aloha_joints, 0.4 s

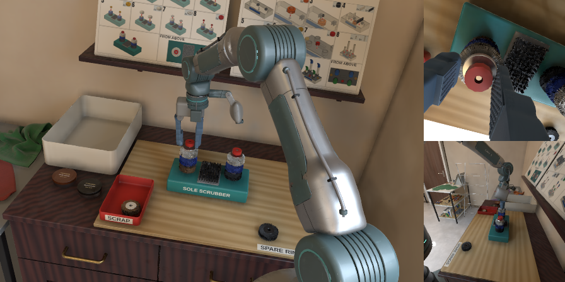R joints -24 48 75 -3 58 -154, 640 262 174, 0 -5 -100, 0 -100 5, 37. Torso joints 330. Camera -409 270 855, 84 -5 -54, 1 -99 11
[-0.424, 0.840, 1.312, -0.060, 1.005, -2.685, 0.41, 0.330]

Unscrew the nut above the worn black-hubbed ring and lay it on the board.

[-0.429, 0.837, 1.317, -0.019, 1.036, -1.755, 0.41, 0.329]
